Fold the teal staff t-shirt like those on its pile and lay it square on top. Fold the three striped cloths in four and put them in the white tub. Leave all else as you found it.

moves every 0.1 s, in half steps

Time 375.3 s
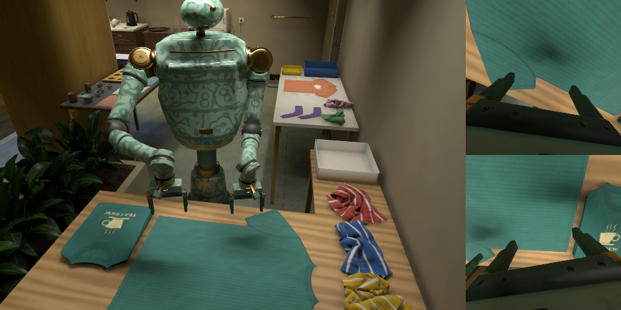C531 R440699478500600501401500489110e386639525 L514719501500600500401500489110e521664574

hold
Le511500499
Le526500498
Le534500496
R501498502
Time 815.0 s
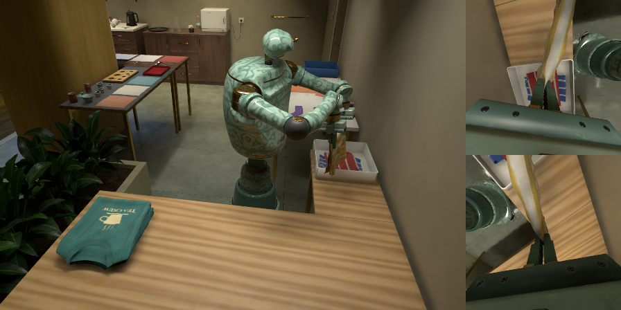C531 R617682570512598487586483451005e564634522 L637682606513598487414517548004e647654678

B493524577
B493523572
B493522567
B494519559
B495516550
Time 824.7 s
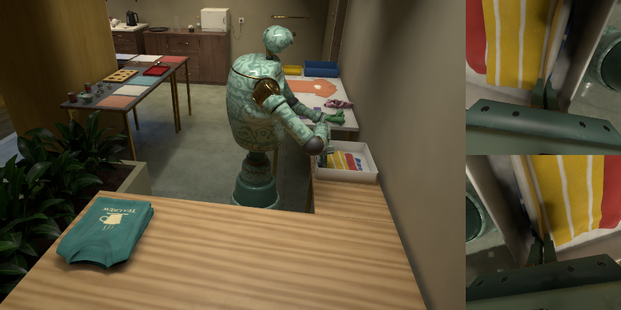C531 R627743621518598491597481484010e590675560 L633742661518598492403519516007e595694732

R500500500502500504500
R500498500 L500500500501500502500
L498498501
R496496500501500502500 L496496500501500502500
R491492500500500504500 L492492502500500504500
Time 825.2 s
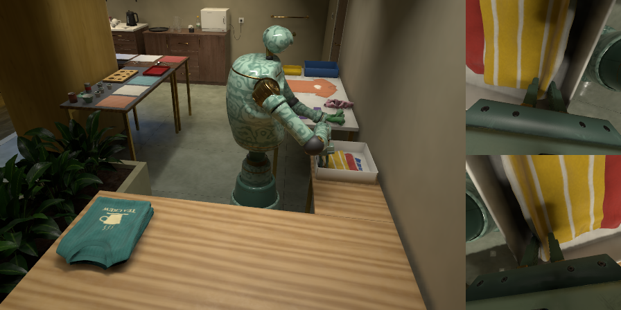C531 R626742621515599492597484484020e590674560 L633742661515599492403516516020e596693732

R489486501500500504500 L491486500500500504500
R492482502500500504500 L492482502500500504500
R492476502 L492476502
R494472501500500500503 L494472501501500502503
R497466499 L498466501
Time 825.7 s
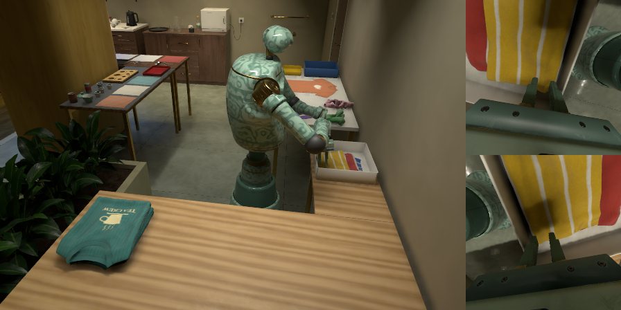C531 R624736621513599492598486484023e591672559 L631736661513599493402514516023e597693732

R504460498500500500505 L504460498500500500505
R511452499 L510452497499500498500e515492494
R513450500499500498500 L514448497500500496500
R509466500 L511466499
hold
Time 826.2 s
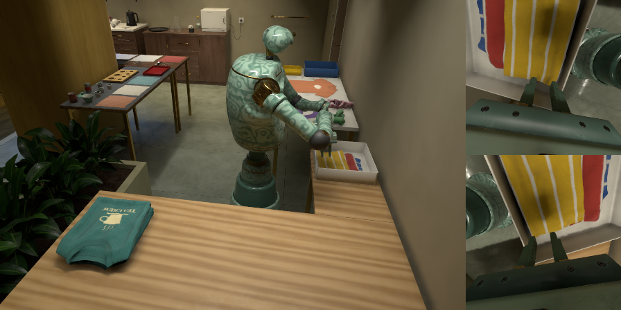C531 R627726621514599492597485484028e595666557 L633725661515599492403516516028e601690731

hold
hold
R508470498500500496517e504490498 L508470498498500496517
R519440497500500491540 L519440497498500492540
R527424495498500488534 L528424497499500489534
R529422496498500488529 L529424496498500488529
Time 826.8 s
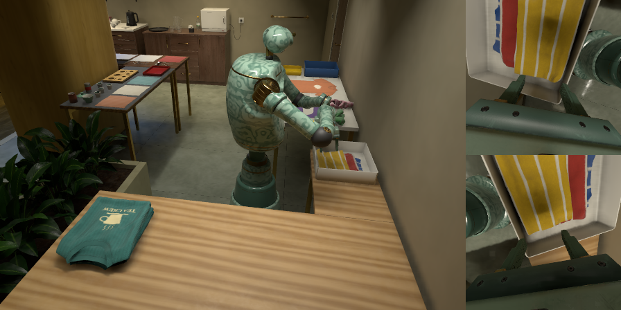C531 R630716620520598492596479484070e597661556 L637715660519598491403521516070e606686731

R531418495498500488500 L531418495497500486500e542464493
R529422496497500486515 L531420495500500487515
R527428495497500486500 L528428494500500487500e548446501
R523442497498500488500 L523442497498500488500e539448509
R512466498 L512466501498500492500
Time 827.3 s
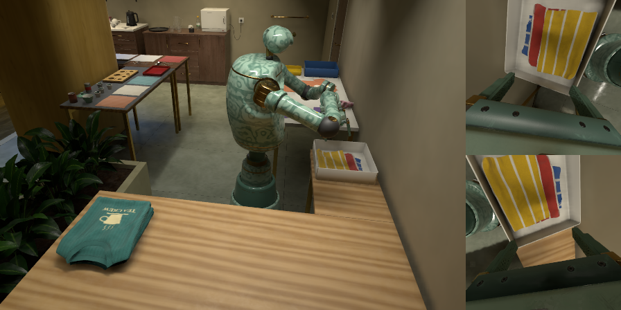C531 R638696619532594490593467485110e601649555 L645696659532594490407533515110e618673730

R503488501499500498500 L503488501
hold
hold
hold
hold
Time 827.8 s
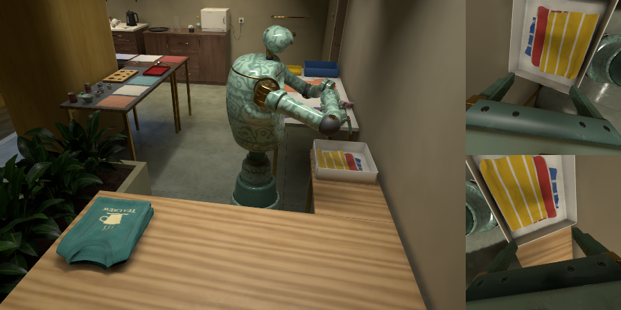C531 R639694619533594489593466485110e602648555 L645694659533594489407534515110e619672731

hold
hold
hold
hold
hold
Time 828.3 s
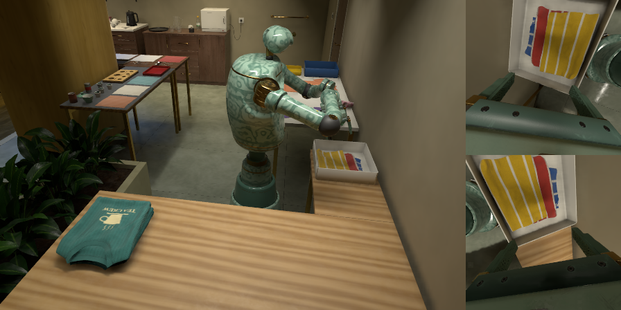C531 R639695619533594489593466485110e602648555 L645694659533594489407534515110e619672731

done
